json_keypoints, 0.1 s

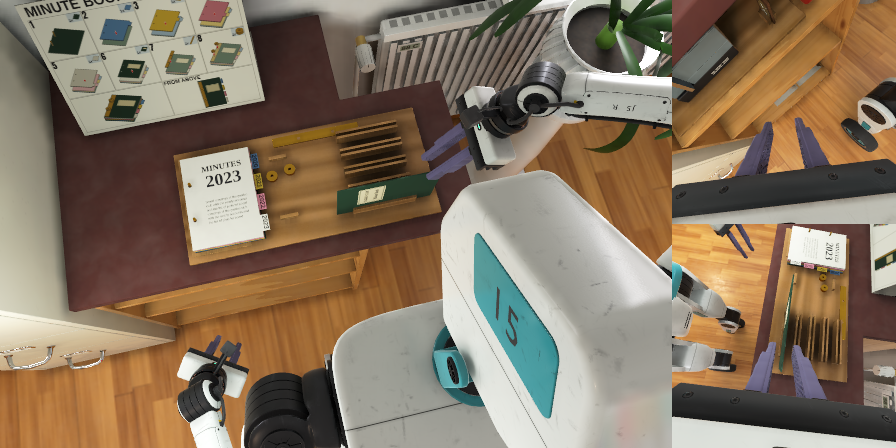R 410 -95 1007, 1 46 -89, 100 -1 0, 27. L 198 389 691, 40 -8 -91, -53 -83 -16, 37. Base. Camera 97 161 1913, 26 -6 -96, -22 -98 0
{"right": {"points": [409.4, -150.7, 1113.8, 386.4, -95.3, 1007.2, 433.7, -95.7, 1007.3]}, "left": {"points": [149.9, 398.2, 800.5, 183.3, 365.2, 686.5, 213.5, 412.6, 695.8]}, "base": [0.0, 0.0, 0.000]}

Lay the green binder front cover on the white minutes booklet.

{"right": {"points": [410.8, -152.1, 1113.5, 387.2, -98.9, 1005.9, 434.5, -99.2, 1005.8]}, "left": {"points": [150.0, 398.3, 800.4, 183.4, 365.3, 686.4, 213.6, 412.7, 695.8]}, "base": [-0.2, 0.0, 0.000]}
